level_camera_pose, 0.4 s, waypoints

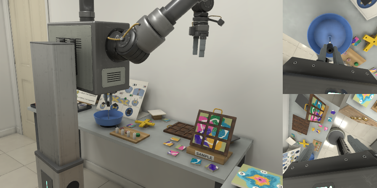R 254 77 1070, 0 100 0, 1 0 -100, 110. L -214 458 1555, 0 100 0, 98 0 -22, 20. Base. Camera 1415, 0 24 97, 100 -2 0
R563519517500600500501500400110 L446614639500600500598500478020 B500500500

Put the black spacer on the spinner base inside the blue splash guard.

R563519518500600501501501400110 L446621639500600500597500477000 B500500499
